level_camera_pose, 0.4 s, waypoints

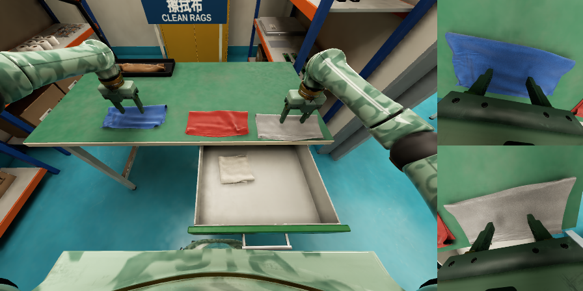R 291 421 405, 0 100 0, 100 0 0, 70. L -362 423 462, 0 100 0, 100 0 2, 71. Base. Head 0 56. Camera 1262, 0 83 56, 100 0 0
R573605351500600500600500500070 L410606365500600500600500502071 B500500500 E500500

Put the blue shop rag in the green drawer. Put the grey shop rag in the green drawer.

R574612351500600500600500496070 L410612365500600500600500507071
